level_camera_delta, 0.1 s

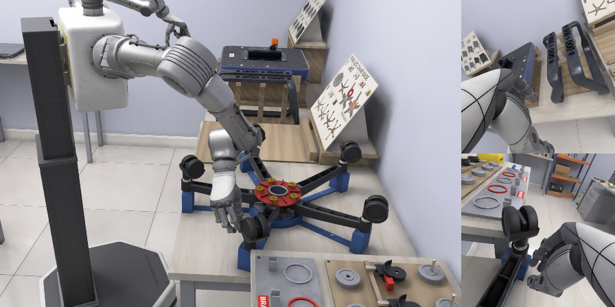R 46 734 1004, 34 93 -12, -34 0 -94, 13, tips 16 35 134, 26 64 136, 7 64 136, -10 44 71. L -225 527 2113, 0 100 0, -92 0 -39, 53, tips 11 -4 134, 17 -98 136, 7 -47 80, -11 -44 71. Base. Camera 1620, 2 46 89, 100 -4 0

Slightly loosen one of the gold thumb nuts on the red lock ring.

R506507498500500498492t501505500i500495500m500495500r500500500 L500500500500500500501t499500500i500500500m500500500r500500500
